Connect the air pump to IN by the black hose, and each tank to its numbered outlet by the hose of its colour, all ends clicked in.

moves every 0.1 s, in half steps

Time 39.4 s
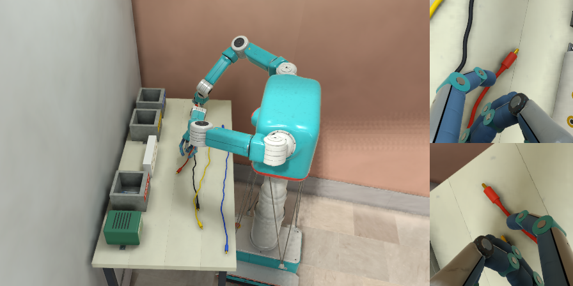C543 R483828694485584552523554419000t500524580i517500623m500494596r483500623e539741703 L473828584475583451463445425000t500477580i517500623m500506596r483500623e493756543

R503514499 L501514498
hold
hold
hold
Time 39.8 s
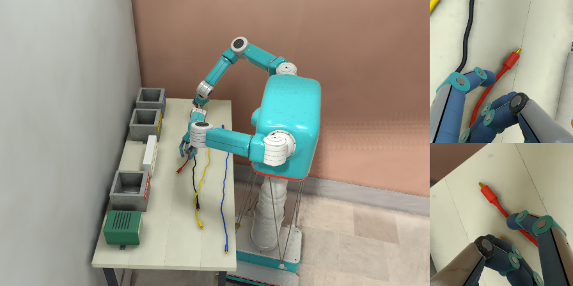C543 R484829694485584552523554419000t500523580i517500623m500495596r483500623e538742703 L473829584475584451463445425000t500477580i517500623m500506596r483500623e493757543

R497510510 L496510496
R492524521 L489524490502502501500
R490536529500498500500 L482536486
R487540534502496501500 L480540483500502500500
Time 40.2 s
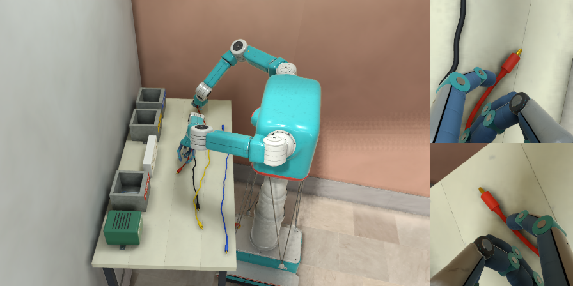C543 R481835699485584552523554419000t500524580i517500623m500494596r483500623e538746702 L469836581475584452462445425000t500477580i517500623m500506596r483500623e493760542

R488540532 L484538483
R491536527500498500500 L488532483500502500500
R495526518 L492524485
R498516513 L496516489
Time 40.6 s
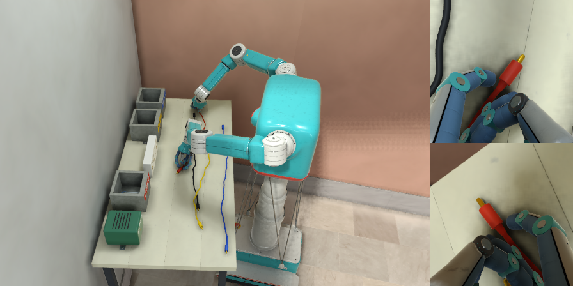C543 R479843704484584552525555420000t500524580i517500623m500494596r483500623e538752702 L467843578474584452461445426000t500477580i517500623m500506596r483500623e494765540

R499506506 L498506495
Rr499500500
Ri501500500
Rr498500500
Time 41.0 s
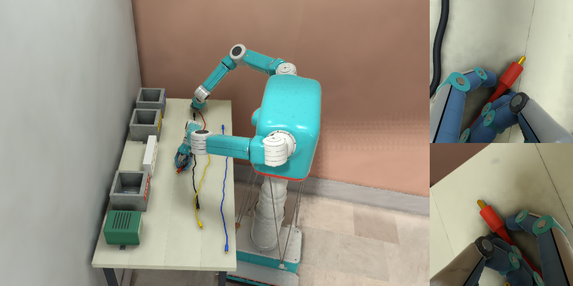C543 R479843705484584552524555420000t500524580i516500623m500495596r484500623e538752702 L467843578474584452461445426000t500477580i516500623m500506596r484500623e494765540

Ri502500500r497500501
R504498500i502500501 Li501500501r499500501
R505494498500498500500i503500502r496500502 L501496498
Rr496500502
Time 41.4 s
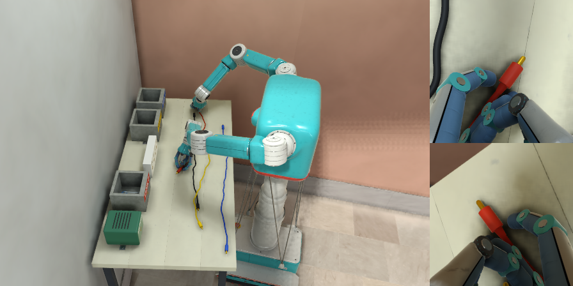C543 R480843705484584552525555420000t500524580i518500624m500494596r482500624e538752702 L467843578474584452461445426000t500477580i517500624m500506596r483500624e494765540

Ri501500501r498500502
Ri498500499r501500500 Li500500499r500500499
Rr504500500
Rr505500498 Li492500499r509500499
